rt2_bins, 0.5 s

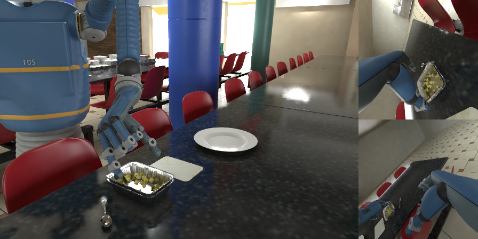R 655 -54 1016, 11 87 -47, 96 -22 -16, 154, tips 26 -17 196, 37 167 199, 7 168 200, -22 168 194. L 804 452 866, 45 44 -78, -70 71 -1, 95, tips 26 7 198, 26 -157 200, 11 -70 119, -18 -65 106. Camera 1534 434 1228, -93 18 -31, 19 98 0

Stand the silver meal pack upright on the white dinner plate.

0 128 128 128 128 128 128 0 128 128 128 128 128 128 128 128 128 128 128 128 133 131 96 128 128 128 98 128 128 128 128 128 128 128 128 128 128 128 128
